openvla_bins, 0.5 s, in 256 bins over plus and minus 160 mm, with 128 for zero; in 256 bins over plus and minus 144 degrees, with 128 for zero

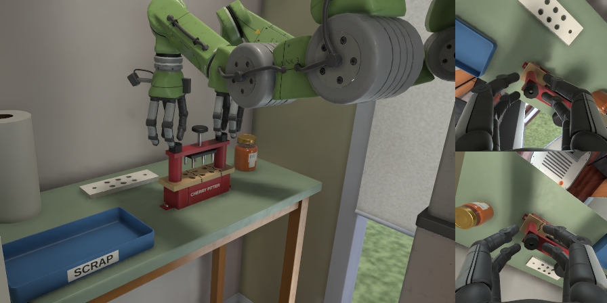R 2 -57 975, -6 94 34, -22 32 -92, 38, tips 18 -27 147, 18 27 147, -18 27 147, -18 -27 147. L -134 -33 884, -6 94 33, 22 -31 93, 38, tips 18 27 147, 18 -27 147, -18 -27 147, -18 27 147. Base. Camera 1246, 6 -94 -33

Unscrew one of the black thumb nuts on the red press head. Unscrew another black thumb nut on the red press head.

127 136 130 128 131 129 76 128 128 128 128 128 128 128 128 128 128 128 128 128 136 132 128 131 129 76 128 128 128 128 128 128 128 128 128 128 128 128 128 128 128
